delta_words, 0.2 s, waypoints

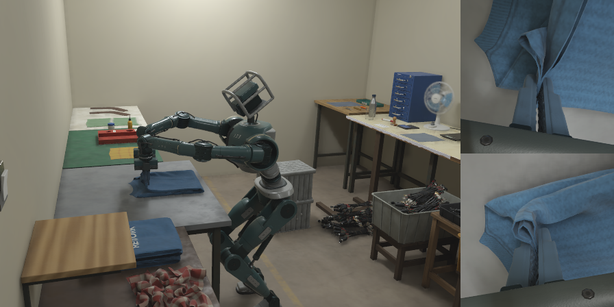R -434 776 2196, -1 100 -1, 97 1 25, 5. L -393 774 2017, 0 100 -1, 97 0 24, 5. Base. Camera 1639, 1 29 96, 100 -2 0

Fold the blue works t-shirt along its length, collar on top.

R left 8 down 13 near 2 tipleft 1 close 1 L left 9 down 13 near 2 tipleft 2 close 1 B500500500
